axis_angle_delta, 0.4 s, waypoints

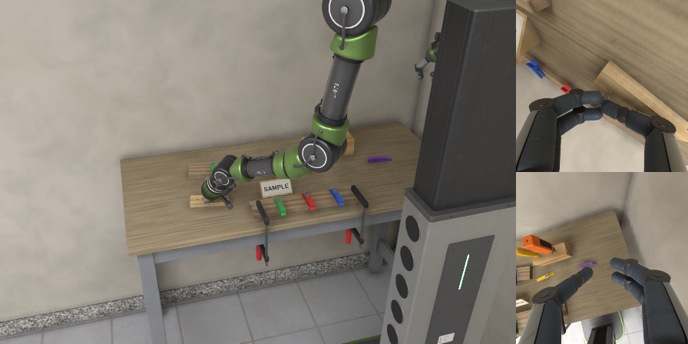R 507 -272 361, 50 -5 -87, -21 -98 -6, 25, tips 0 -22 145, 12 20 146, -12 21 146. L 498 465 30, 71 -29 -64, -8 88 -48, 0, tips 0 7 129, 12 -9 131, -12 -5 129. Base. Camera -956 724 1038, 82 -22 -53, -27 -96 -1

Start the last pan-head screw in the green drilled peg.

right position: 0.0 0.0 0.0; gripper: 2.5; thumb: 0.0 0.0 0.0; index: 0.0 -0.1 0.0; middle: 0.0 0.0 0.0
left position: -0.3 0.1 -0.1; thumb: 0.0 -0.2 -0.1; index: 0.0 0.5 -0.3; middle: 0.0 0.0 0.0
base: 0.0 0.0 0.0
